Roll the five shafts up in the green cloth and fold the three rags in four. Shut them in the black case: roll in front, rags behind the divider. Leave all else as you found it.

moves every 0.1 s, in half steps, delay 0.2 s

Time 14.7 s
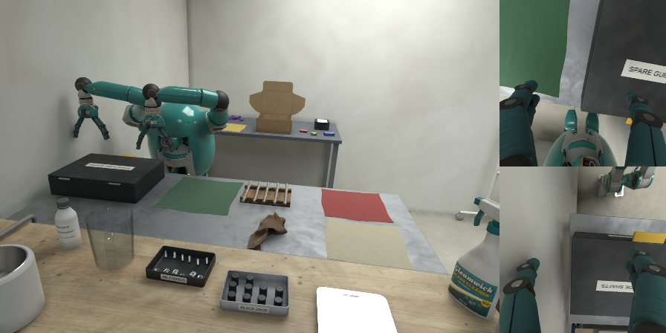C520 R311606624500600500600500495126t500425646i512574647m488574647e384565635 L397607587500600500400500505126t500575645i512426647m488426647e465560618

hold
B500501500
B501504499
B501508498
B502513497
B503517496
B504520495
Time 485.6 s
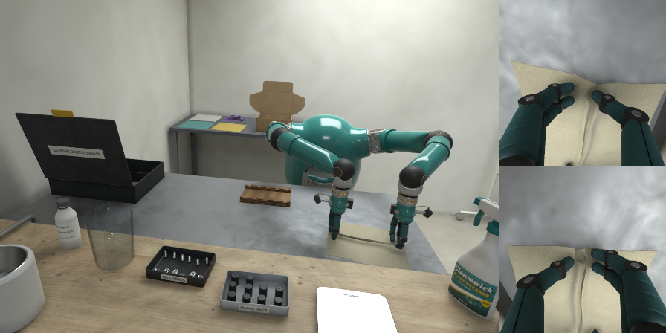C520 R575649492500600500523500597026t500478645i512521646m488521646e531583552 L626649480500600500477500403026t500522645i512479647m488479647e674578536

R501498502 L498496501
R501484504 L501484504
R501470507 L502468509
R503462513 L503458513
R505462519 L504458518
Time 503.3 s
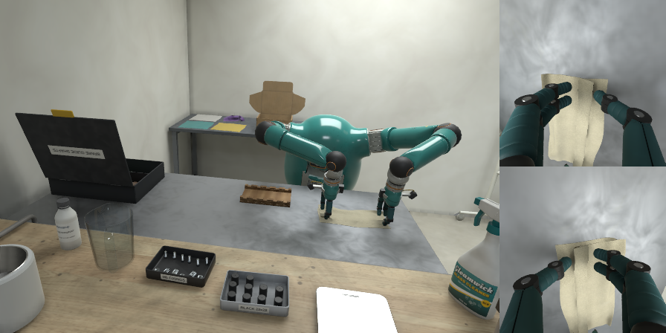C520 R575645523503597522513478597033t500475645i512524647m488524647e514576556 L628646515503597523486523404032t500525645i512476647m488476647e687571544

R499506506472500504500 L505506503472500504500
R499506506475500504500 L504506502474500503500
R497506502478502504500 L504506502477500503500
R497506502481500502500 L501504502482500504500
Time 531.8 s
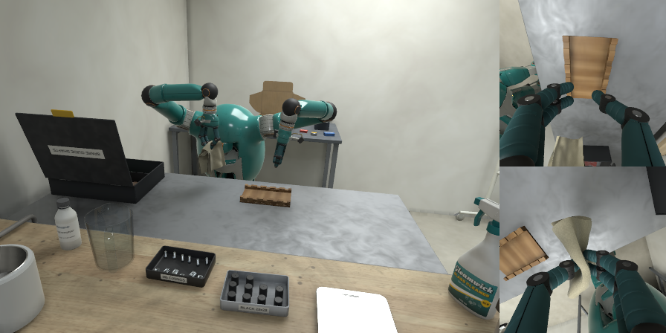C520 R457604589500600500418500557000t500492644i512508645m488509645e389557618 L529613567483598503483500402026t500522645i512479647m488479646e589568620

hold
hold
hold
hold
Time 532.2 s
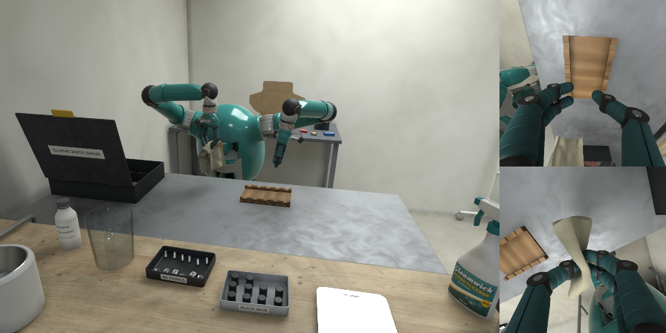C520 R457604589500600500418500557000t500492644i512508645m488509645e389557618 L529613567483598503483500402026t500522645i512479647m488479646e589568620

hold
hold
hold
hold
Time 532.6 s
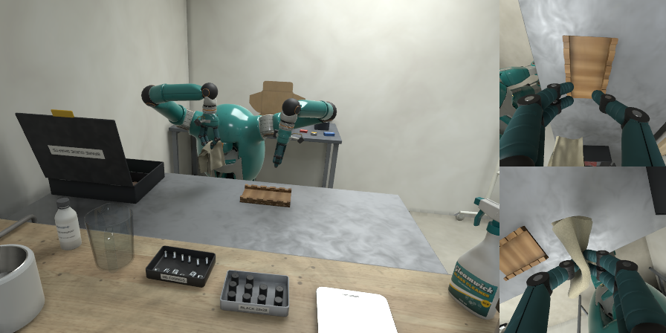C520 R457604589500600500418500557000t500492644i512508645m488509645e389557618 L529613567483598503483500402026t500522645i512479647m488479646e589568620

hold
hold
R480496503500506500500
R458492508500512500500
R442490510500516500500
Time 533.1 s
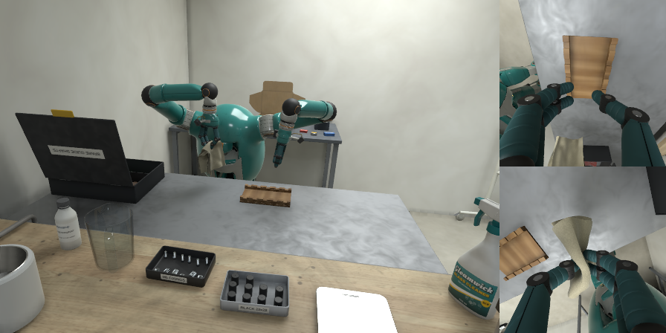C520 R455604589500600500419500559000t500492644i512508645m488509645e388556619 L529613567483598503483500402026t500522645i512479647m488479646e589568620

R436490512500518500500
R431488513500518500500
R427488514500518500500
R424490514501520502500
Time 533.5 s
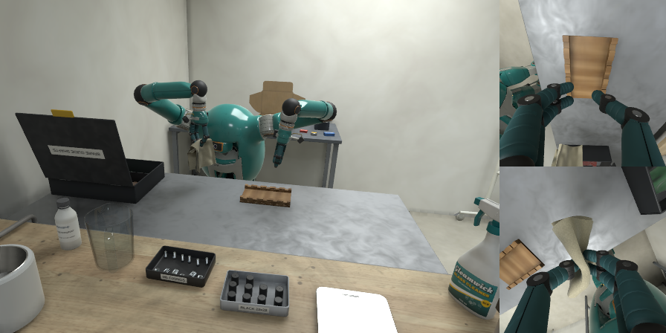C520 R442601592501600500427500568000t500492644i512508645m488509645e376556625 L529613567483598503483500402026t500522645i512479647m488479646e589568620

R424492514501522502500e446498542
R426492512500522500500
R429494513500520500500
R430500514501522502500
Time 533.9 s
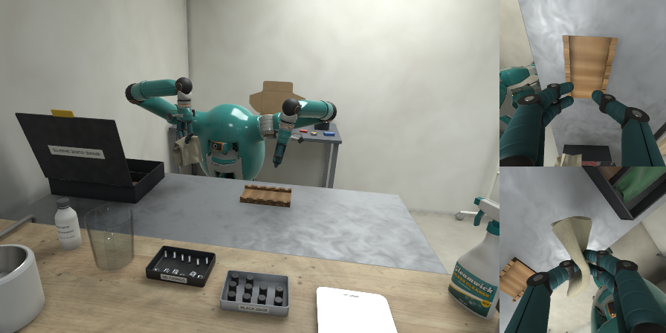C520 R428600594500600500437500578000t500492644i512508645m488509645e367557631 L529613567483598503483500402026t500522645i512479647m488479646e589568620

R431500513500522503500
R431500513500522503500
R430498514500524503500
R431500516500524503500
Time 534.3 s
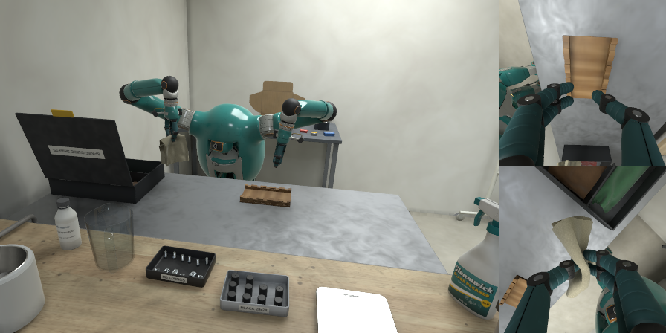C520 R411599598500600500452500588000t500492644i512508645m488509645e354559643 L529613567483598503483500402026t500522645i512479647m488479646e589568620

R433500515502524503500e469508545
R433500515502524503500e473506544
R435498515500524503500
R435500515500522503500
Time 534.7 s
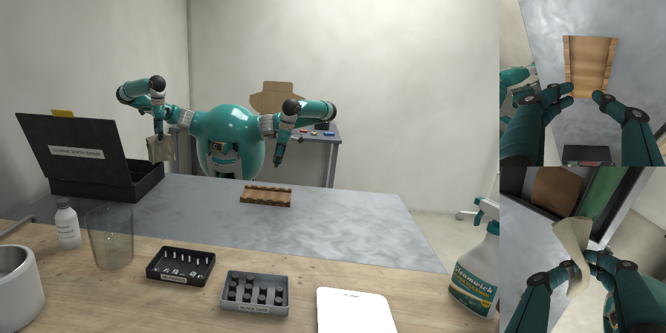C520 R396599601498600501469499595000t500492644i512508645m488509645e348561652 L529613567483598503483500402026t500522645i512479647m488479646e589568620

R438500515500522503500
R438502515500520503500
R441504516500520503500
R442506517500520503500
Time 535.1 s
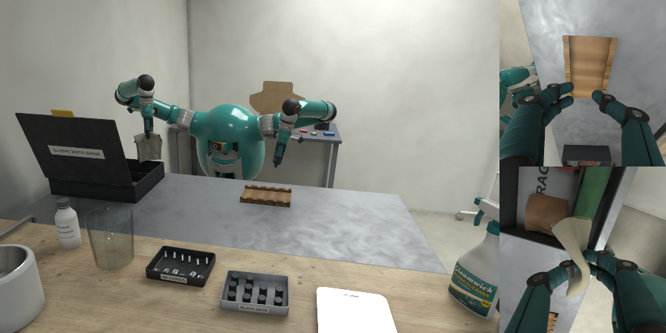C520 R384599604497600500483499599000t500492644i512508645m488509645e343564659 L529613567483598503483500402026t500522645i512479647m488479646e589568620

R444510516500520503500
R445512515498518501500
R447514516498516501500
R451516515500516503500
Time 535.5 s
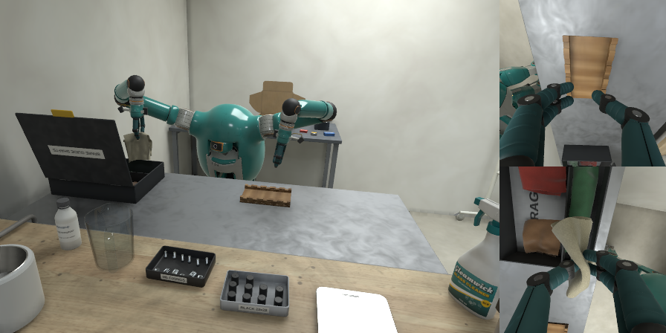C520 R370602608496600501499499600000t500492644i512508645m488509645e339568669 L529613567483598503483500402026t500522645i512479647m488479646e589568620

R457518513501514502500
R465518510500512500500
R469520509498510501500
R472526507498510501500
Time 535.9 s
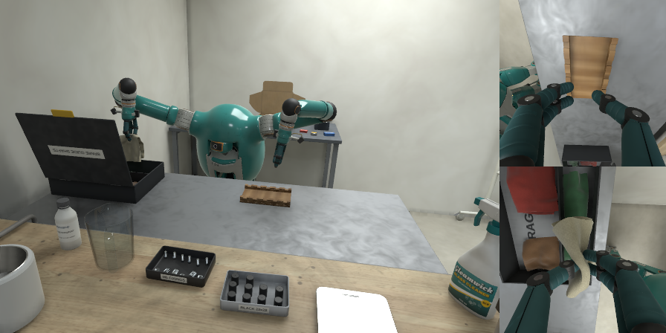C520 R361605611495600501510500600000t500492644i512508645m488509645e336572675 L529613567483598503483500402026t500522645i512479647m488479646e589568620

R477528506500508500500
R481526505500506500500
R484522502500504500500
R491512502
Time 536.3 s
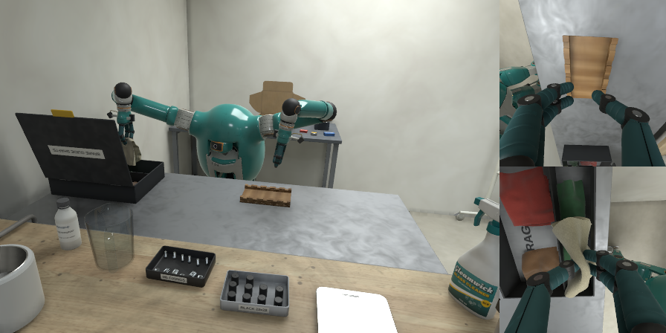C520 R356611613495600501516500599000t500492644i512508645m488509645e335574680 L529613567483598503483500402026t500522645i512479647m488479646e589568620

hold
hold
hold
hold
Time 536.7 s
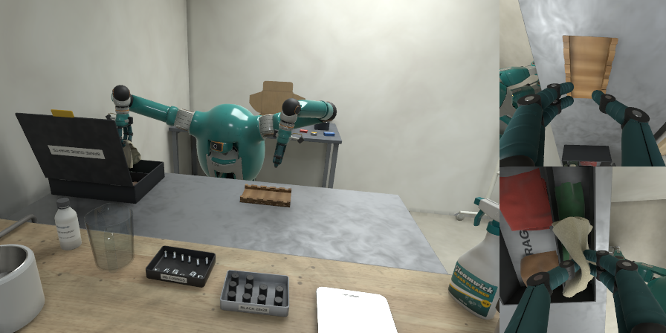C520 R354612613495600501517500599000t500492644i512508645m488509645e335574680 L529613567483598503483500402026t500522645i512479647m488479646e589568620

hold
hold
hold
hold
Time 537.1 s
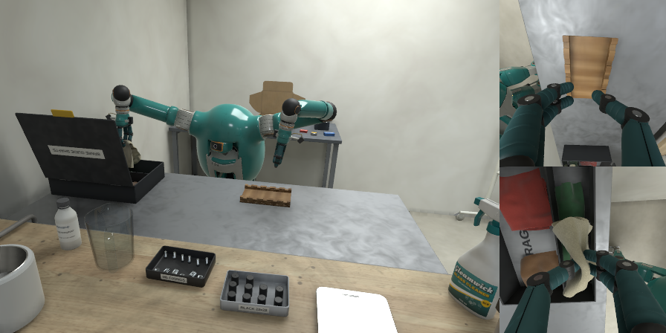C520 R355612613495600501517500599000t500492644i512508645m488509645e335574680 L529613567483598503483500402026t500522645i512479647m488479646e589568620

R500502500
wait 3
R499508496
R498518491
R497524487
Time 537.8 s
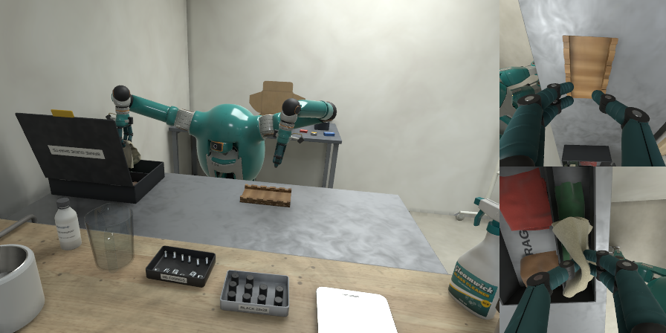C520 R354613613495600501517500599000t500492644i512508645m488509645e335574680 L529613567483598503483500402026t500522645i512479647m488479646e589568620

R498524484
R498524484
R498524484
R498522484503502500500
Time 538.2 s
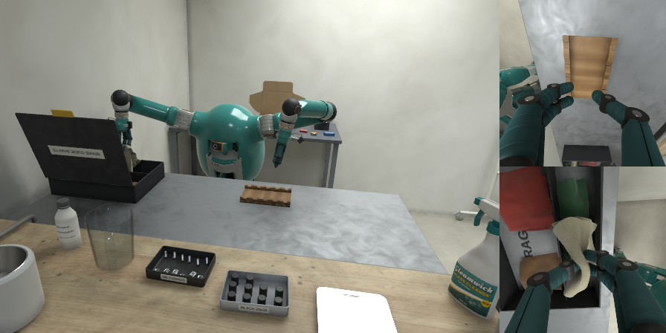C520 R354618609495600501517500599000t500492644i512508645m488509645e335575679 L529613567483598503483500402026t500522645i512479647m488479646e589568620

R496520482504502499500
R496518478504500499500
R497518477504500499500
R496514475504500499500e507490474
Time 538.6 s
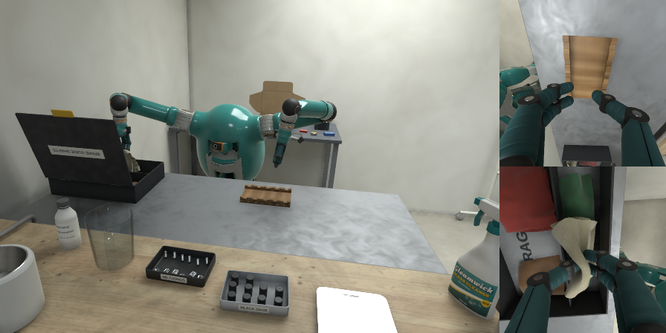C520 R353623606495600504517497598000t500492644i512508645m488509645e335575674 L529613567483598503483500402026t500522645i512479647m488479646e589568620

R496512472e508492471
R497510470503500498500e507498469
R495514471e507500467
R495512468503500498500
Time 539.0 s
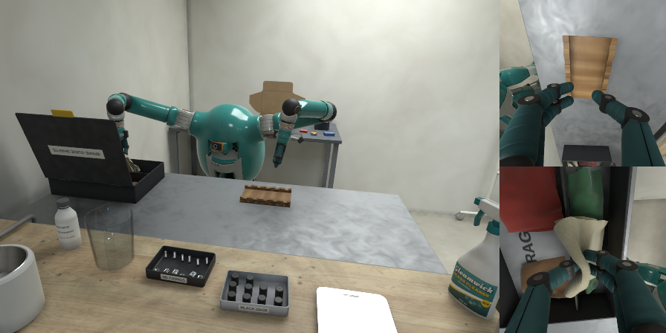C520 R352626600497600507517494598000t500492644i512508645m488509645e337574668 L529613567483598503483500402026t500522645i512479647m488479646e589568620

R495512468503500498500
R494514469503500498500
R494514469504500499500
R495512468504500499500
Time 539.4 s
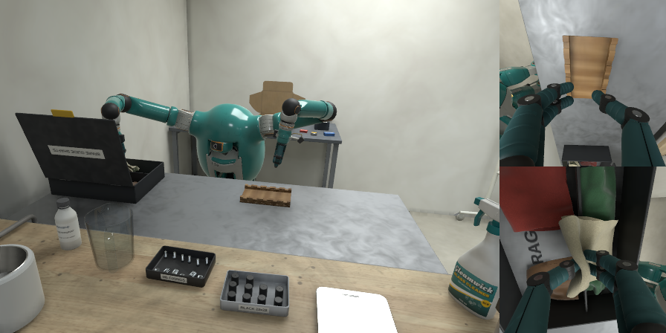C520 R351629593499600510517491598000t500492644i512508645m488509645e339574661 L529613567483598503483500402026t500522645i512479647m488479646e589568620

R494512467503500498500
R495514468502500499500
R495514468502500499500
R495514471502500499500
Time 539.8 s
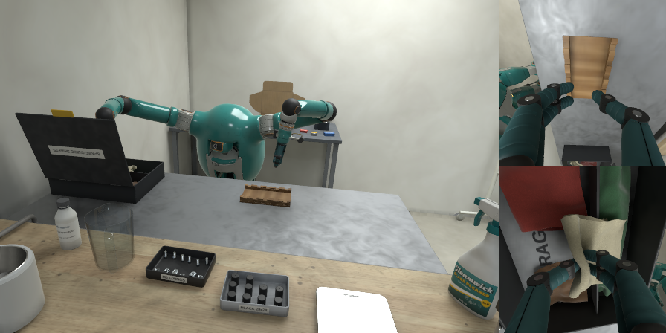C520 R350631586500599513517488598000t500492644i512508645m488509645e341575653 L529613567483598503483500402026t500522645i512479647m488479646e589568620

R495516471503500498500
R496518472
R496520472503500500500
R495520474503500500500
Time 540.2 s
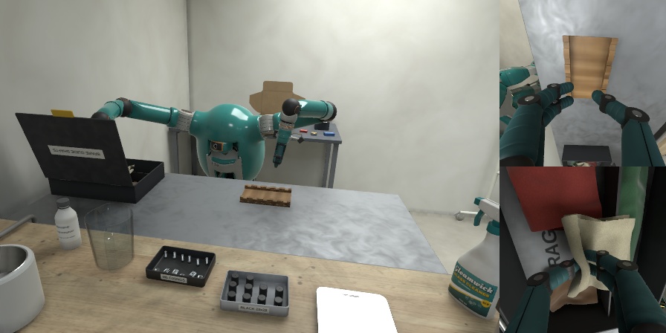C520 R349635580502599515517485597000t500492644i512508645m488509645e344577646 L529613567483598503483500402026t500522645i512479647m488479646e589568620

R496518475502500499500
R497516480502500499500
R498514484502500499500
R500508490
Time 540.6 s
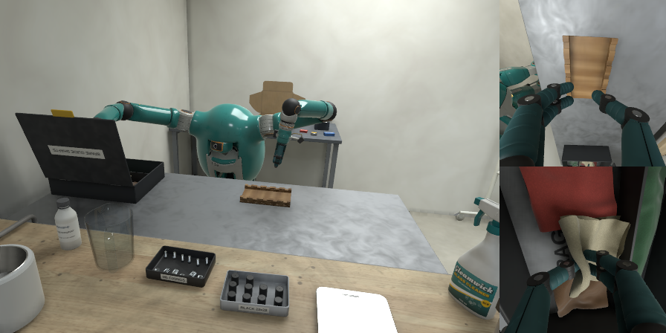C520 R348639575502599517517483597000t500492644i512508645m488509645e347579640 L529613567483598503483500402026t500522645i512479647m488479646e589568620

R499502496
hold
hold
hold
R499506496
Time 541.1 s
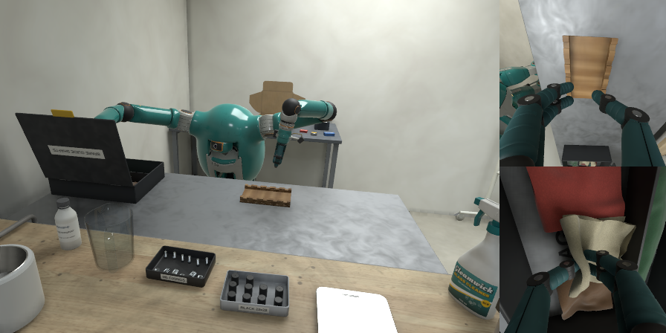C520 R348640573503599517517483597000t500492644i512508645m488509645e348580638 L529613567483598503483500402026t500522645i512479647m488479646e589568620

R499512488e509502488
R498516484e512504483
R498514484e510506484
R497514487e507510487
R499510488e509504488
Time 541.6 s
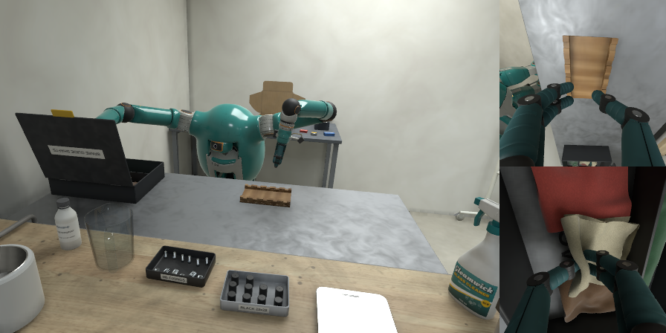C520 R347642571503598517517483597000t500492644i512508645m488509645e350581636 L529613567483598503483500402026t500522645i512479647m488479646e589568620

R499508493
hold
hold
hold
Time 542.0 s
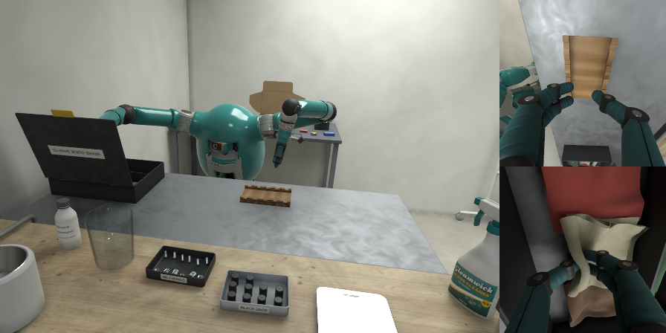C520 R347644569503598517517483597000t500492644i512508645m488509645e351582633 L529613567483598503483500402026t500522645i512479647m488479646e589568620

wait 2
R499500498t500501499i500500499m500499499
Rt500491501i500508501m500508501
R499498498499500498500t500485502i500514502m500513501
Rt500485502i500513502m500513501
Rt500491501
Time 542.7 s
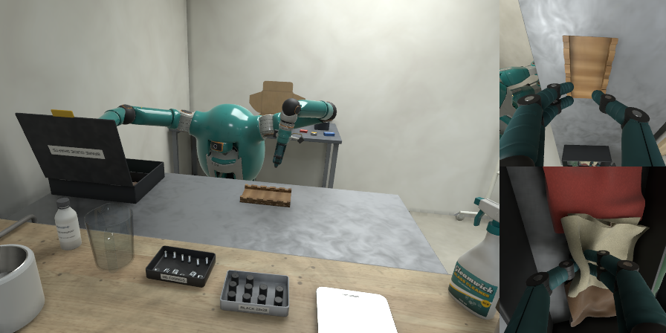C520 R347644569503599517516483597007t500488644i512512645m488512646e351582633 L529613567483598503483500402026t500522645i512479647m488479646e589568620

R502500499498500501500
R500500497
hold
hold
